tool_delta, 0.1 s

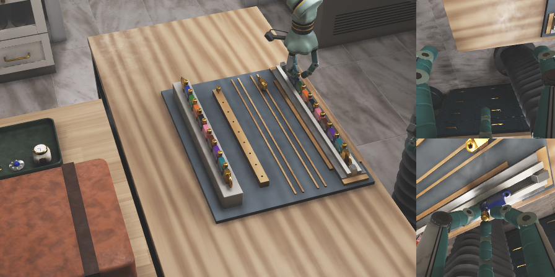R 241 1170 1559, 0 100 0, 68 0 74, 16, tips 0 -16 146, 14 8 146, -14 8 146. L 462 961 957, 0 100 0, -64 0 77, 142, tips 0 82 147, 71 -41 147, -71 -41 147. Base. Camera 2136, -1 67 74, 100 2 0

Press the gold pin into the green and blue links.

R500499482500500500503t500499501i502501501m500500500 L500500500500500500500 B500500500
